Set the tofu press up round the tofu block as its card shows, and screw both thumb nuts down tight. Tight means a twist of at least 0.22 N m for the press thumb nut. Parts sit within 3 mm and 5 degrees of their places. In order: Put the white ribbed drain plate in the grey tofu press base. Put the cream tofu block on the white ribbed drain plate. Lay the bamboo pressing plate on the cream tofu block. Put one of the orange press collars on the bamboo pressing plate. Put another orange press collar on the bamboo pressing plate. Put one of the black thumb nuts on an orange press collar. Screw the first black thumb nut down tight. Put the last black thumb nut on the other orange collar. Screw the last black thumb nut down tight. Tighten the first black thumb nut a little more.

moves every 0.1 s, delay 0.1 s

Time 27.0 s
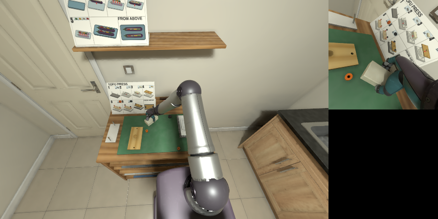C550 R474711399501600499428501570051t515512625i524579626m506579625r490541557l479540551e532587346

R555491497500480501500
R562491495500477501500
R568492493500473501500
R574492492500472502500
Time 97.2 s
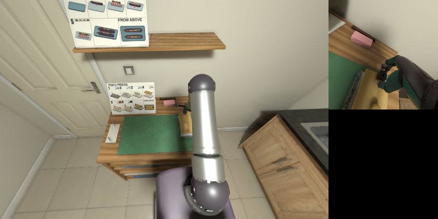C550 R545705412499600499521501598025t516527624i524568625m506567625r490543556l478541551e530577341

R499499499500563499500e387564479
R498498500500568499500t498518494m500490496
R498498500500571499500
R498498500500572498500
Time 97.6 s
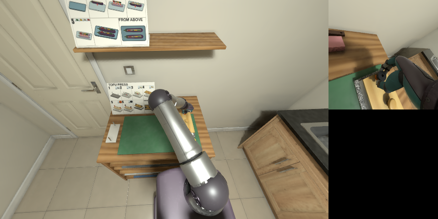C550 R546705412498600500581502559025t518526624i524567625m506565625r490543556l478541551e493594336

R498498499499572499500
R498499499499570499500
R499498498499568500500
R499498498499551500500
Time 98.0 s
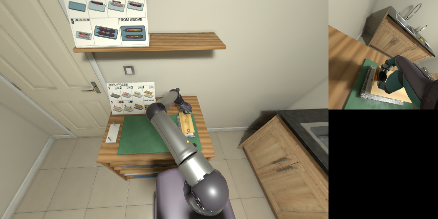C550 R546705412500600501597500476025t514525624i524566625m506566625r490543556l478541551e494615339

hold
R499498498500510501500
hold
hold
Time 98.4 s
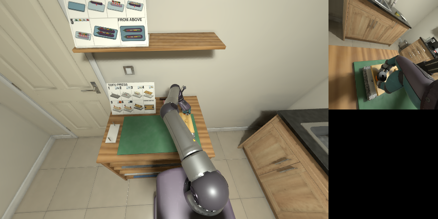C550 R545705412501600500577500436025t515525624i524566626m506566625r490543556l478541551e507622345

Rt502518495i498490497m500492497
R500499499500498501500t501508499i499495499m500496499
R500499499500496500500t500499500i500501500m500501500
R500499499500490500500t499498500i500503500m500503500
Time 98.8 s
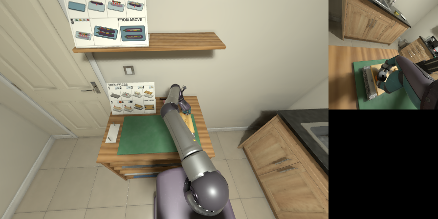C550 R545705412500600500577500436026t516525624i524566626m506566625r490543556l478541551e507622346

R499499499500472500500t499496500i500504500m500504500
R500499500500452501500t499494500i500507500m500507500r500499502l500499502
R500499499500436500500t500497500i500505500m500506500r500498506l500498505
R501498498500430500500i500502500m500503500r500499505l500499504
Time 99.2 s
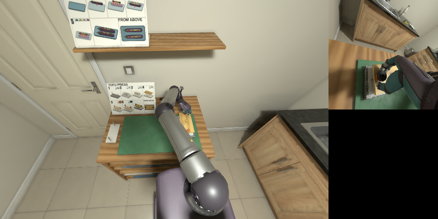C550 R545705412499600500591501459036t515521624i524572626m506571626r490543556l478541551e498617342

R501498498501427499500r500499503
R502498498501428499500m500499500r500498504l501500502
R502500497501430499500
R502500497501433499500l500500502
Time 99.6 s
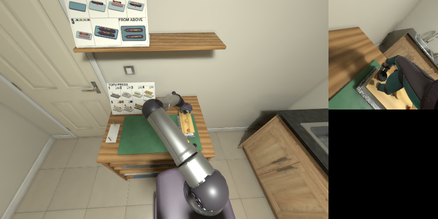C550 R546705413499600499591501542039t515520624i524574626m506574626r490540562l478540556e489601335

R500499498501438500500r500500502l500500502
R499497500502444500500
R498496501502448501500r500501501
R498495501502453501500l500500501
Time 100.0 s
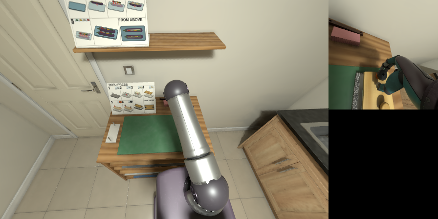C550 R546706411501600498538502592039t515520624i524574626m506574625r490539565l478540558e517581341

R499495501502458502500
R499495501501462502500
R500497500501464501500
R502496502502464501500
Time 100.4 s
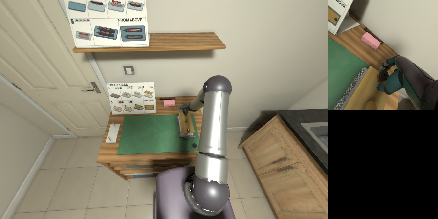C550 R544706411500600498487502599039t515520624i524574626m506574626r490540566l478540559e556578340

R503495502502463501500e607569463
R504493503502462501500e586578463
R503493502502460502500e558578470
R502496501501454502500e533578482
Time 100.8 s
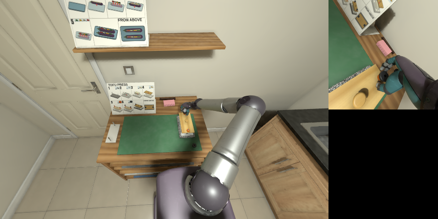C550 R544706412501600499446502584039t515520624i524574626m506574626r490540566l478540559e591598329

R502498500501446501500e506572500
R501499500500439501500
R500499499500433501500
R499499498500435501500
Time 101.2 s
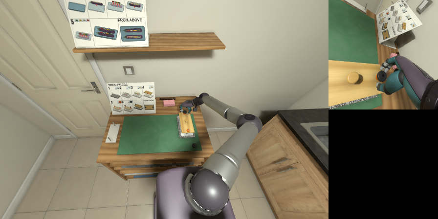C550 R545705413501600500407501537039t515520624i524574626m506574626r490540566l478540559e597622327

R498499498500442501500
R498499498499449500500
R498498499499459499500
R498497499500474499500
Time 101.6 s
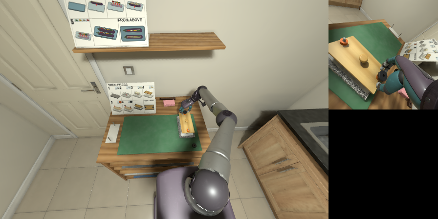C550 R545705412499600500406499467039t515520624i524574626m506574626r490540566l478540559e577629340

hold
hold
hold
hold
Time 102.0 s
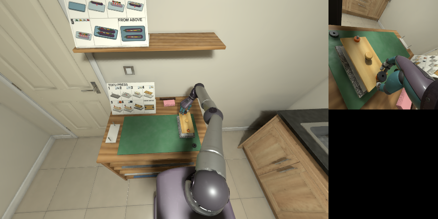C550 R545705412499600500416500446039t515520624i524574626m506574626r490540566l478540559e565631345

Rt500510500i499494500m500495500
R499499498t500511500
Rt500505500i500493500m500494500
Rt500498500i500494500m500494500
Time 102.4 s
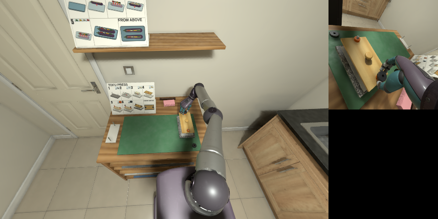C550 R545705412500600500416500446030t515525625i523569626m506570626r490540566l478540559e565631345

Rt500504499i500497499m500499499
Rt501514497i499496498m500497498r500500499l501500499
Rt502522494i499493497m500495497r500500497l501500497
Rt502524493i499490497m500492497
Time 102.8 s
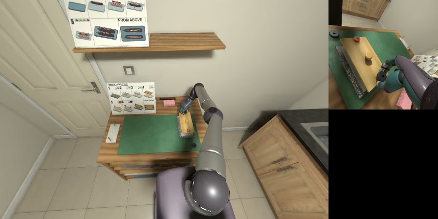C550 R545705412500600500416500446028t515524625i524567625m506568625r490540566l478540559e565631345

R499499498500505500500r500500497l501500498
R499499498500519500500m499491497r500500497l500500498
R500499498500533500500l500500498e554495475
R500499498500544501500t502522494r500500497l500500498
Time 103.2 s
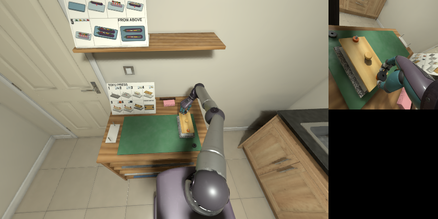C550 R545705412500600500412500453026t515526624i524567625m507568625r490540562l479540556e569630344

R500499499500555501500
R499499499501564500500m500491497r500501497l500501498
R499499499501566500500
R499499498501564501500
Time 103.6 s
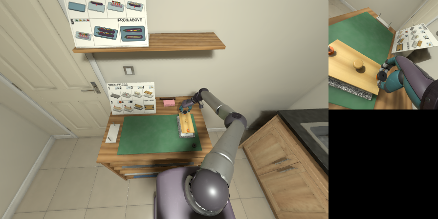C550 R545705412501600499401501512026t515526624i524567625m506568625r490540559l479540553e591626331

R499499499501557502500r499501499l500501498e511447488
R499499499501549501500
R498500498501542501500
R498500498501539500500t504522493r500501499
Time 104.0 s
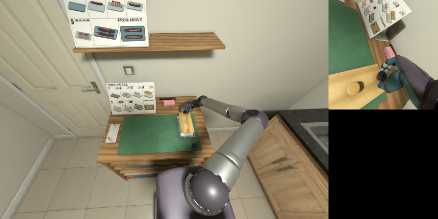C550 R545705412500600499433501574026t514526624i524567625m506568625r490541557l478541551e597608326

R499500498500537500500
R499500498500536500500
R500499499500535500500t506520494m500489497r500501499
R500499499500534499500
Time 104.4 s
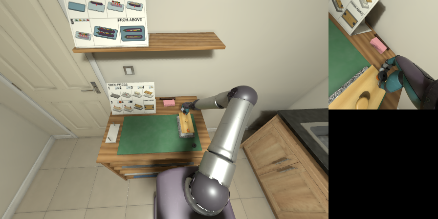C550 R545705412499600499472501596026t513527624i524567625m506569625r490542556l478542551e572583336

R500499499500537498500
R500499499500542498500
R500499499500547498500i497488497m499489496
R500499499499552499500
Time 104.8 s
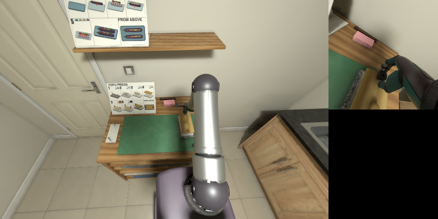C550 R545705412499600500517501599026t516527624i525568625m507569625r490543556l478542551e534577341

R500499500499558499500e383556481
R499498500500564499500e402569479
R498498500500568498500t499521494m500492498
R499498500500571498500
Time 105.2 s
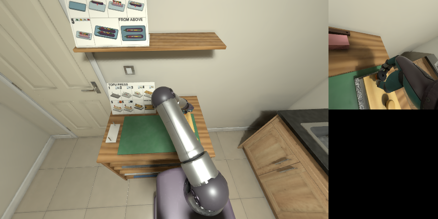C550 R546705412498600499575502566026t519526624i523568625m506567625r490543556l478542551e496592336

R499498500500572499500
R500499499500571499500
R500499498499569500500
R500498498499559500500
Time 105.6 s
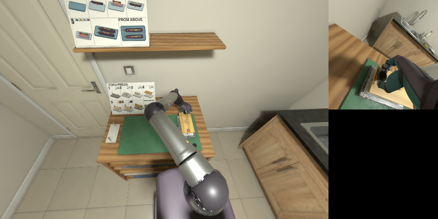C550 R546705412500600501599500487026t515526624i523567625m506568625r490543556l478542551e491613338

R501498497499538501500
hold
hold
hold
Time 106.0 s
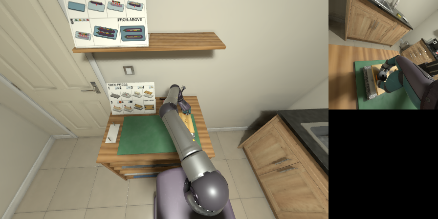C551 R545705412500600500578500438026t516526624i523567625m506568625r490543556l478542551e506621345

hold
R500499498t500513497i499493498m500495498
R500499498500499500500t500502500i500499500m500499500
R500499498500496500500t500498500i500502500m500502500
R500499498500490500500t500497500i500504500m500504500
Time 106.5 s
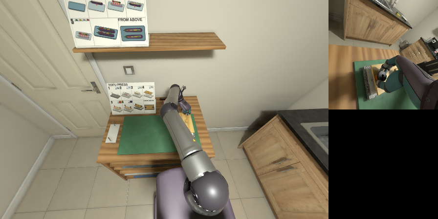C550 R545705412500600500578500437028t517525625i524568626m506568625r490543556l478542551e507621345

R501500499500472501500t499494500i500506500m500506500r500499501l500499501
R501500500500454501500m500504500r500499502
R501499499500441500500t499497500i500502500r500500505l500499504
R501498498500436499500r500499504l501499504
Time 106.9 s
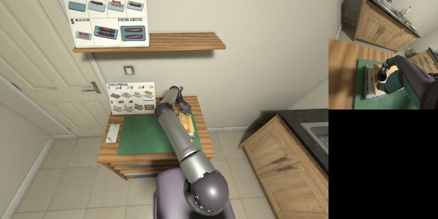C550 R545705412499600500592501461039t516520625i524574626m506574626r490542557l478541551e498617342

R501498498501434499500t499501500r500498507l501499506
R501498498501434499500r500499505
R502499498501434500500r500500504l500499504
R502500497500435500500r500500502l500500502
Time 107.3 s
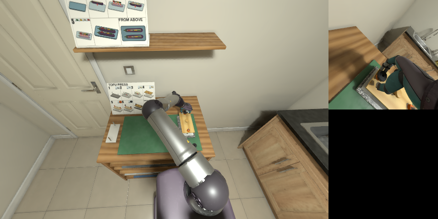C550 R546705413499600500593501537039t515520625i524574626m506574626r490540564l479539558e488602335

R501500498501438500500
R499499499501442500500
R498497500502447501500
R498495501502452501500
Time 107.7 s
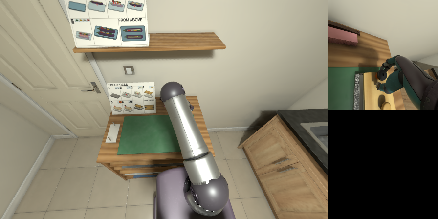C550 R546706411500600498544502590039t515520625i524574626m506574626r490540566l478539560e513582340

R498495501502455502500
R499496501501457502500
R500496501501460502500
R502494502502463501500
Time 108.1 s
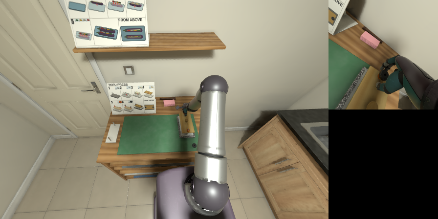C550 R544707411501600497490503599039t515520625i524574626m506574626r490540566l478539560e553578340

R503493503503465501500e607565464
R504493503503473501500e575557470
hold
R502496501
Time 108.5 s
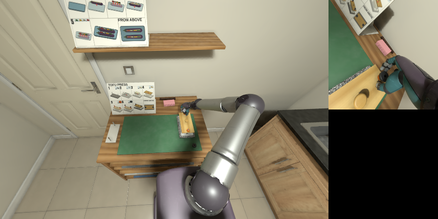C550 R544706412501600499450502587039t515520625i524574626m506574626r490540566l478539560e589595330

hold
hold
Rt500504500i500497500m500497500
Rt500507500i500489500m500489500
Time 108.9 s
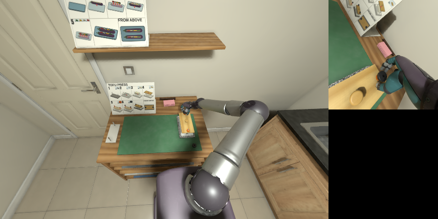C550 R545705412500600500446500584039t515520625i524574626m506574626r490540566l478539560e593599328

Ri500494500m500495500
Rt500506499i500493499m500494499
Rt500507498m500496498
Rt501514496i499493498m500493497r500500497l500500498
Rt502521494i498489497m499490496l501500497
